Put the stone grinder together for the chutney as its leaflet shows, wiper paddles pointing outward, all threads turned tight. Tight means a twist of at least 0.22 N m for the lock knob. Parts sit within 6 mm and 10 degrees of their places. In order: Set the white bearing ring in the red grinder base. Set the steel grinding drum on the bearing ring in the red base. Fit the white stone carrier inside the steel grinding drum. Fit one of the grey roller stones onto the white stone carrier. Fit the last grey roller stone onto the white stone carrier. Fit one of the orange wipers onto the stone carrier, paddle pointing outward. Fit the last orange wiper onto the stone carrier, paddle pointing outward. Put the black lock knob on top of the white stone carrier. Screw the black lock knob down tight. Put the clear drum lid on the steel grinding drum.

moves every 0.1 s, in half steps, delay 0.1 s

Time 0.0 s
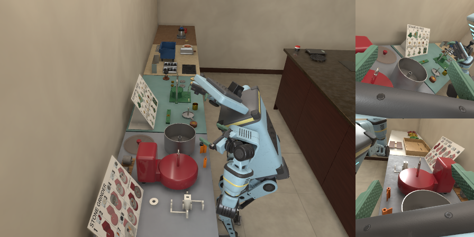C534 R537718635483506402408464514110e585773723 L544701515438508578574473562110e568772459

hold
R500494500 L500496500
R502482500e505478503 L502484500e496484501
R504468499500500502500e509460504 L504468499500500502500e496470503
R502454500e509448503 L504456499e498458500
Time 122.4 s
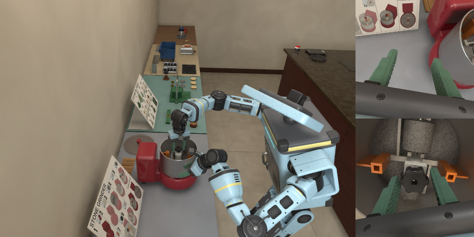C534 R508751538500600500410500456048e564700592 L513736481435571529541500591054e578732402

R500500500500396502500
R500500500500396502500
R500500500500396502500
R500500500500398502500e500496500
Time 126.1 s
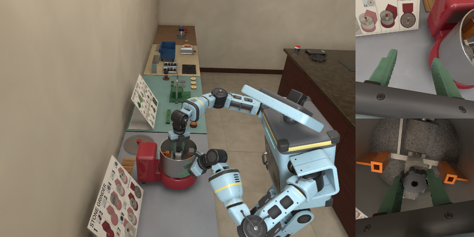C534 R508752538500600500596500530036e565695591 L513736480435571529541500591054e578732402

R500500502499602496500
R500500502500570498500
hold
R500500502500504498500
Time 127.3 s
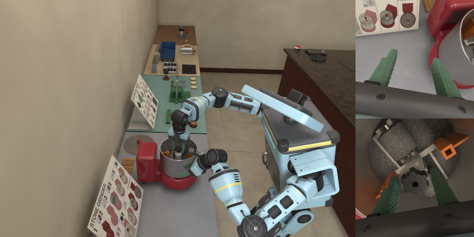C534 R508752538500600500593500464047e565694591 L513736481435571529541500591054e578732402

R500500500500400502500
R500500500500396502500
R500500500498396502500
R500500500498396502500
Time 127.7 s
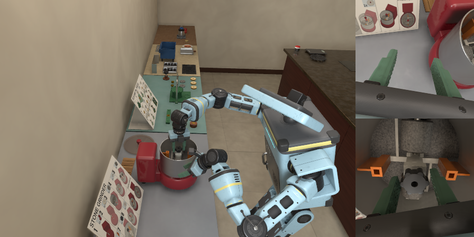C534 R508751538500600500593500537047e565696591 L513736481435571529541500591054e578732402

R500502500500396502500
R500500500500394502500
R500500500500394502500
R500500500500396502500
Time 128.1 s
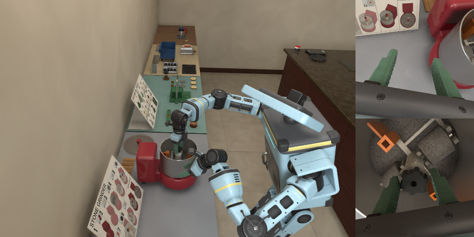C534 R508752538501600500537500593047e565697591 L513736481435571529541500591054e578732402

R500500500498396502500e500498500
R500500500498394502500
R498500500500396502500
R500502500500396502500
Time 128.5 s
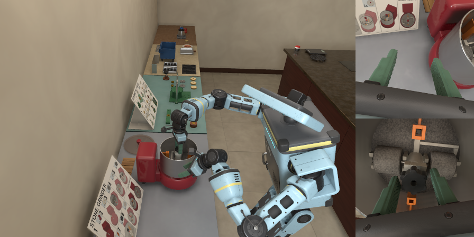C534 R508752538500600500459500591047e565697592 L513736481435571529541500591054e578731402

R500500500498394502500
R500500502498396502500
R500500500500396502500
R500498500500396502500
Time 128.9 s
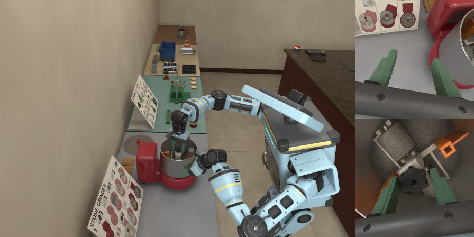C534 R508752538501600500406501534047e565699592 L513736481435571529541500591054e578732402

R500500500500396502500
R500500500500396502500
R500500500498394502500
R500500500498394502500
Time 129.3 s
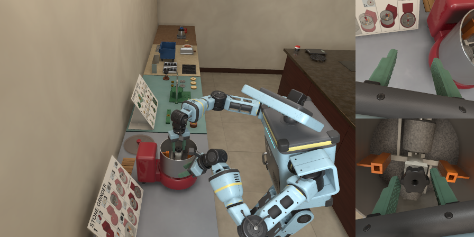C534 R508751538500600500410500456047e565700592 L513736481435571529541500591054e578732402

R500500500500396502500
R500500500500396502500
R500500500500396502500
R500500500500398502500
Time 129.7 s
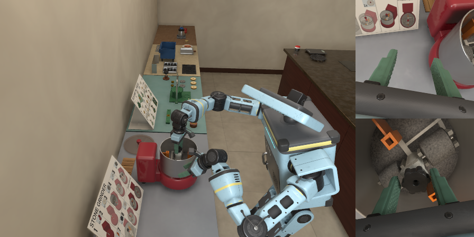C534 R508752538500600500470500405047e565701592 L513736481435571529541500591054e578732402

R500500498500430502500
hold
R500500500500496500500
R500500500500500500472
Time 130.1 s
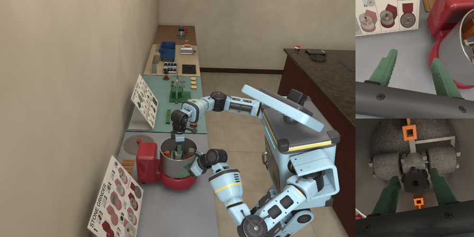C534 R508752538500600500511500401047e564701592 L513736481435571529541500591054e578732402

hold
hold
hold
R498500502500504500500
R498500502500536498500e500492502
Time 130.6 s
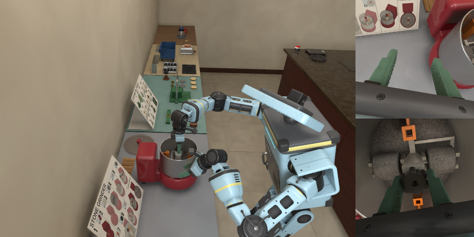C534 R508752538500600500511500401037e564701592 L513736480435571529541500591054e578732402

R498500502500574498500
R500500502500596498500
R501500504499602496500
R501500504499602496500
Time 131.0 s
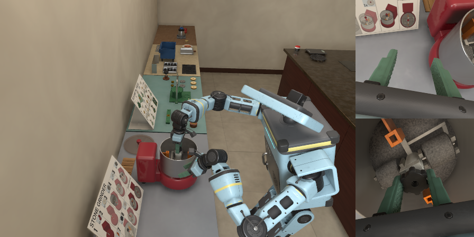C534 R508752538499600500465500406037e564700592 L513736480435571529541500591054e578732402

R501500504500602498500
R500500502500602498500
R500500502499602496500
R501500504499602496500
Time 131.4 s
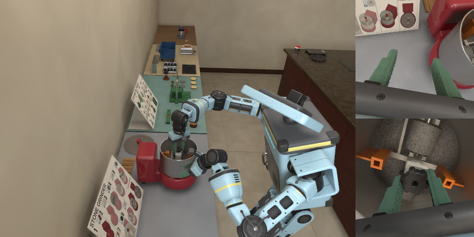C534 R508752538499600500409499458037e564700592 L513736480435571529541500591054e578732402

R501500504499602496500
R501500504499602496500
R501500504499602496500e499490496
R501500504499602496500
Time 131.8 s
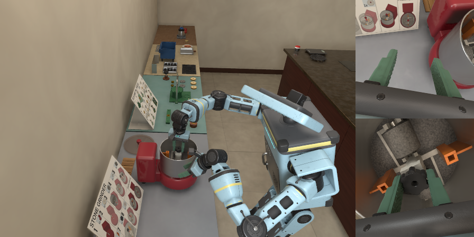C534 R508752538499600500406499533037e565700592 L513736480435571529541500591054e578732402

R501500504499600494500
R501500504499602494500
R500500502499602494500
R500500502499602496500
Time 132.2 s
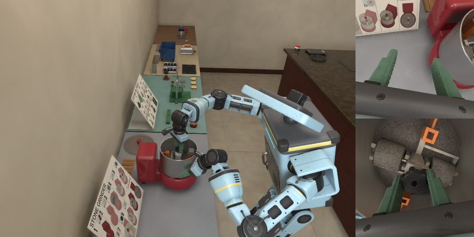C534 R508752538499600500455499589037e565698592 L513736480435571529541500591054e578732402

R500500502499602496500
R500500502497602496500
R500500502497602496500
R500500502499600496500
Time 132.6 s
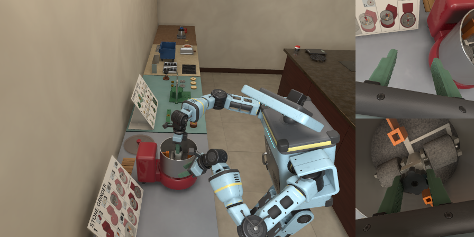C534 R508752538500600500530500595037e565697591 L513736480435571529541500591054e578732402

R500500502499598496500
R500500502500584498500
R500500502500566498500e502490500
R500500502500540498500
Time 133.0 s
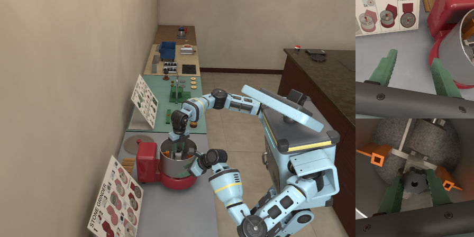C534 R508752538500600500585500552037e565697591 L513736480435571529541500591054e578732402

R500500502500516498500
hold
hold
R500500502500502498513
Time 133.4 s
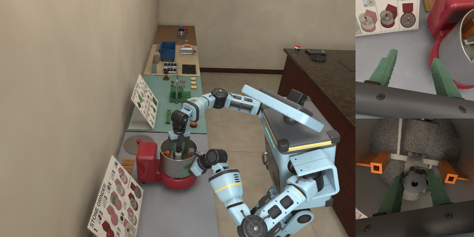C534 R508752538500600500593500537037e565696591 L513736480435571529541500591054e578732402

hold
hold
hold
R502492498
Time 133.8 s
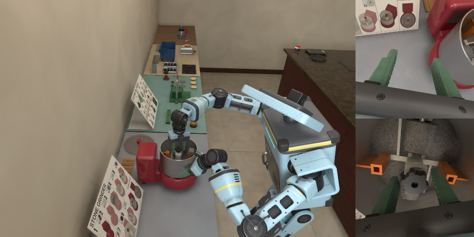C534 R508752538500600500593500536050e565696591 L513736481435571529541500591054e578732402

R500470500
R498452502503494504500
R493454505508482509500
R490466510514470512500
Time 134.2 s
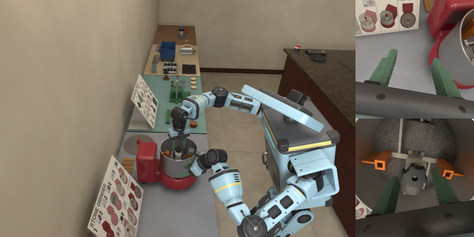C534 R508746538499600500593500538050e565693591 L513736481435571529541500591054e578732402

R488480512519458517500
R486490511522452520500
R484494513522452520500
R484494513522452520500
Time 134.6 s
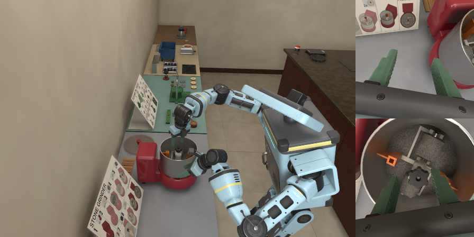C534 R505741541486598512577504564050e566688591 L513736481435571529541500591054e578732402

R484494511522450520500
R483492509518450523504
R481494508511452526500
R483492505507452529506
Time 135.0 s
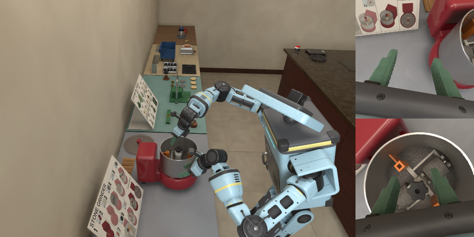C534 R502739543465592518547501588052e568686595 L513736480435571529541500591054e578732402

R483492505506450531500e522496555
R484492503503452530503
R486492503503454528500
R488494502504460524500
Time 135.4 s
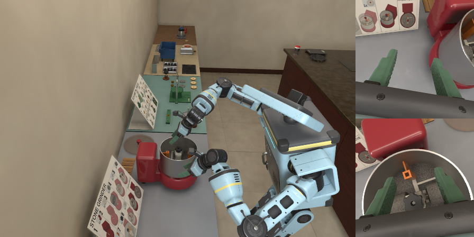C534 R498737544441581504510503599061e572685607 L513736481435570529541500591054e578732402

R490494502503470518500
R494496501502480512500
R498498500501492506500
hold
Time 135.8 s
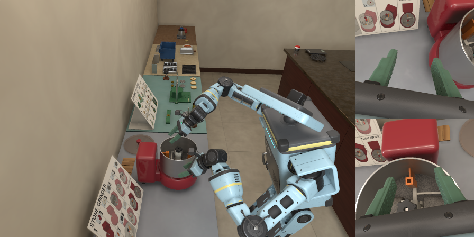C534 R496737545431572490486500599061e576688615 L513736481435571529541500591054e578732402

hold
hold
B501499500
B505495500
B510489500
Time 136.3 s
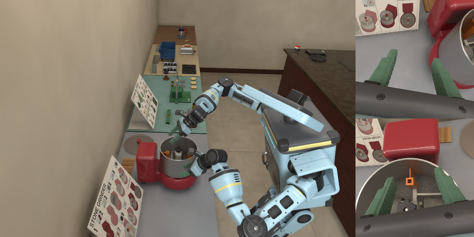C534 R495736544430571490485500599061e576688615 L513736481435571529541500591054e578732402

B517482500
B522476500
B526472499
B529469499
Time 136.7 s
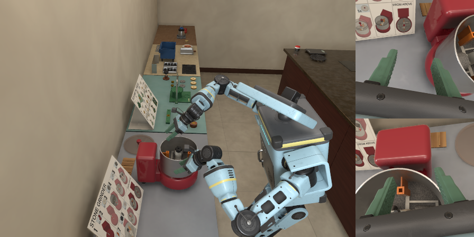C534 R489736552430571490485500599061e569688622 L506736488435570529541500591054e571732410

B531467500
B531467500
B530468499
B528470499
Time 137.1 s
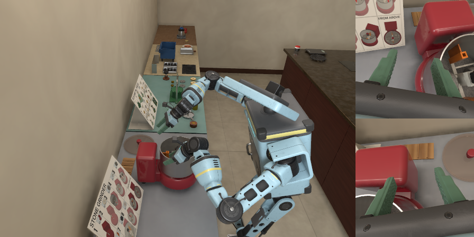C534 R475736567430571490485500599061e556688637 L492736503435571529541500591054e558732424

B525474500
B520479500
B515484500
B509490500
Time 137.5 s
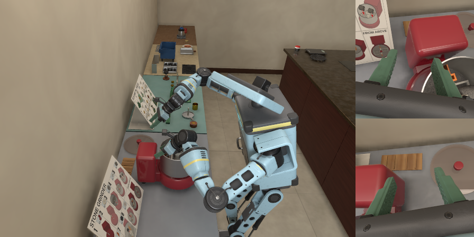C534 R464737579431571490486500599061e545688649 L481736515435571529541500591054e547732436

hold
hold
hold
hold
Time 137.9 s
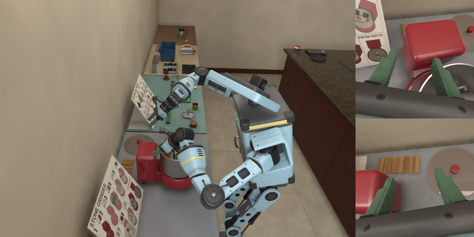C534 R462736582431571490486500599061e543688652 L479736518435571529541500591054e544732439

hold
hold
hold
hold
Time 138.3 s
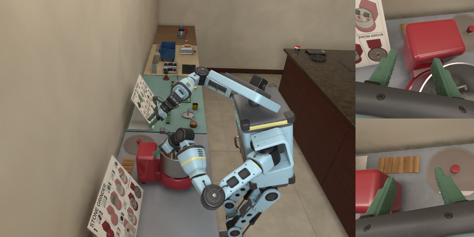C534 R462736582431571490486500599061e543688652 L479736518435571529541500591054e544732439

R496518511
R492540526
R489560539
R486570545
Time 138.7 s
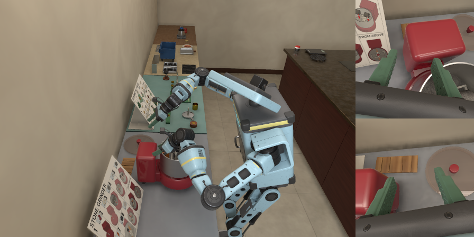C534 R461741584431571490486500599061e543691653 L479736517435571529541500591054e544732439

R485580550e508538523
R485582552e510538523
R483584554500498502500e510542521
R483582554e511542516
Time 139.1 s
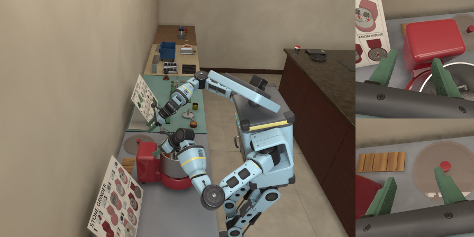C534 R458758595431571490485500599061e545699658 L479736517435571529541500591054e544732439

R484586556e508544513
R483580552e508542509
R482580546e502542502
R479566538e499536494
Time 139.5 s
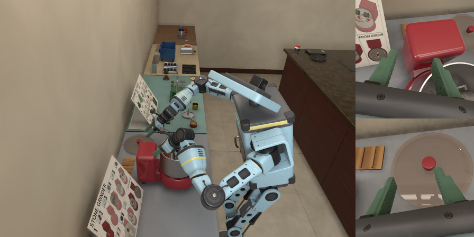C534 R454777607431571489484500599061e547709661 L479736518435571529541500591054e544732439

R473562521e489532482
R467550508e482528471
R469538499e482524469
R473524497e485516472
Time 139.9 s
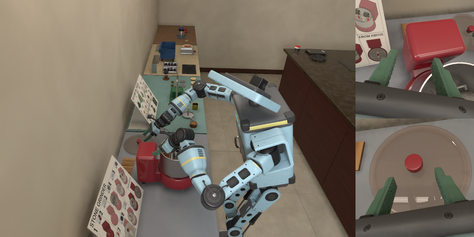C534 R448790612431571489484500599061e544716657 L479736518435571529541500591054e544732439

R485518497e491510483
Re497504496
hold
hold
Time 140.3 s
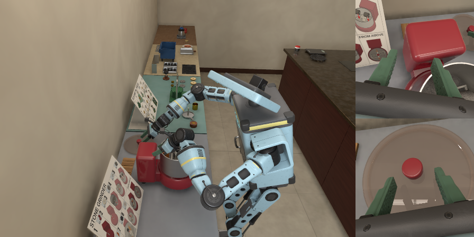C534 R445794611430571489484500599061e542719653 L479736517435571529541500591054e544732439

R483508497498500500500
R468520494
R468526492
R475522494
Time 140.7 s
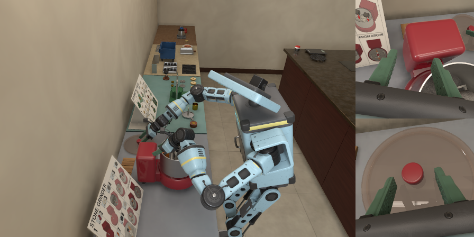C534 R441796611430571488484501599061e540720649 L479736518435571529541500591054e544732439

R486512499
hold
R500502500
R500502500500500500460
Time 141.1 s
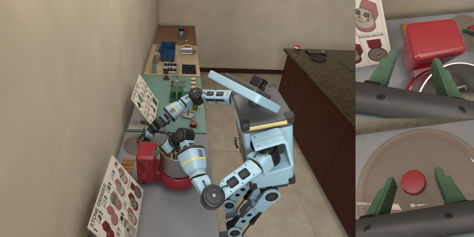C534 R438798610430571488484500599061e538723644 L479736518435571529541500591054e544732439

R500502500500500500460
R500502500500500500460
R500502498500500500470
hold
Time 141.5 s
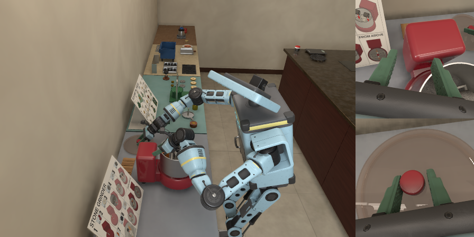C534 R438799610430570488484500599033e538723644 L479736518435571529541500591054e544732439

hold
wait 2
R500480500
R502454500e503466514
R505430493500498500500e504450520
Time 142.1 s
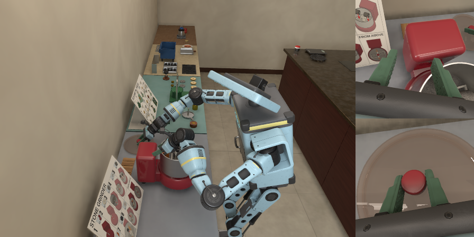C534 R438798610430571489484500599033e538722645 L479736518435571529541500591054e544732439

R514422485500494500500e507448525
R522418476500490500500e512446530
R527404469498488500500e514440530
R532402464500488500500e515440526
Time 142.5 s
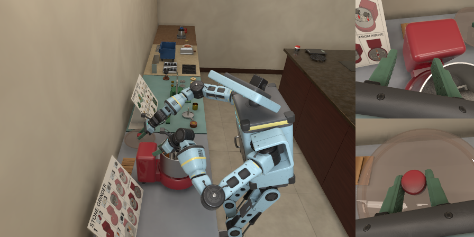C534 R440781607431571486480500598033e540711651 L479736518435571529541500591054e544732439

R532402462500486500500e516442521
R533404459500486500500e515446518
R537406457500486500500e517448515
R544412451500484500500e517454513
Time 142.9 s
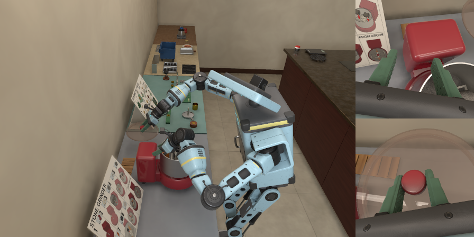C534 R448760599432571479471500596033e544698656 L479736518435571529541500591054e544732439

R549418444498484500500e516456509
R558434437498484500500e513462504
R562446430500484500500
R568464425500486500500
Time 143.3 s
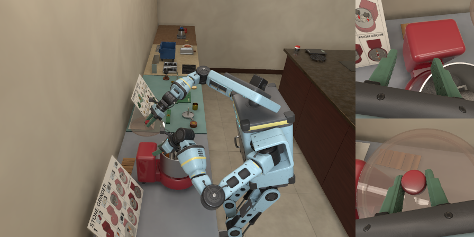C534 R459743587435571471460500592033e547688658 L479736518435571529541500591054e545731439

R571478422500486500500
R573488422500486500500e493484483
R575494421500486500500e490484477
R575500421500486500500e487486474
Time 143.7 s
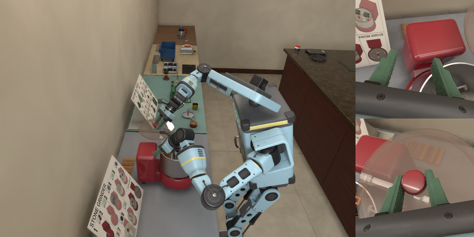C534 R474737570439571465450500587033e547684655 L479736518435571529541500591054e545732439

R573498422500484500500e484490468
R575500421500486498500e481492463
R574500424500488500500e480490457
R568500429500490500500e479492453
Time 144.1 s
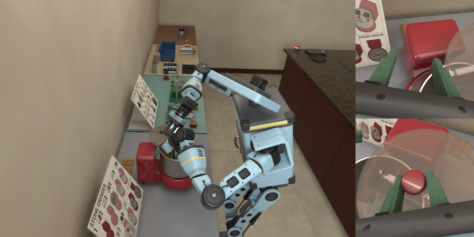C534 R491737553443571459441500581033e543681648 L479736518435571529541500591054e544731439

R561498434500490500500e482492455
R548498449500490500500e487492462
R532500466
R518500485
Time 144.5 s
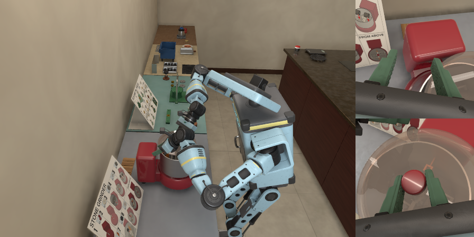C534 R504737538446571455435500576033e539679639 L479736517435570529541500591054e545731439

R506498497500498500500
hold
hold
R496510501498500498500
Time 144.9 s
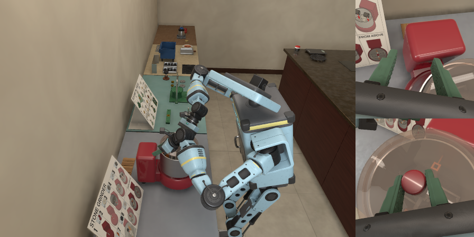C534 R506737536447571454434500575033e539679637 L479736518435571529541500591054e545731439

R494520501496500499500
R496522501
R498518500
R500516500
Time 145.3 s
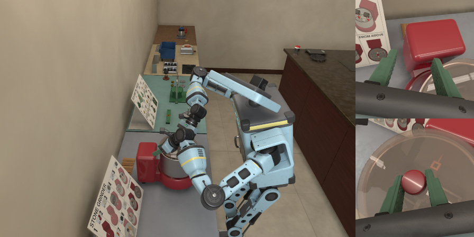C534 R505741536447570452434502575033e538683638 L479736518435571529541500591054e545732439

R502516500
R502516500
hold
R500512502
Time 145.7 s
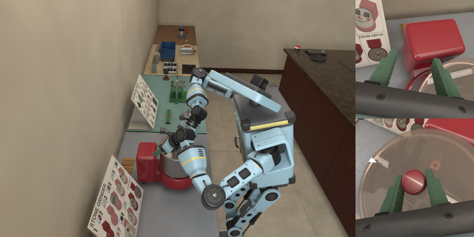C534 R505742536445569453434499575033e537684637 L479736518435571529541500591054e545731439

Re500502500
hold
hold
R498500500500500500500
hold
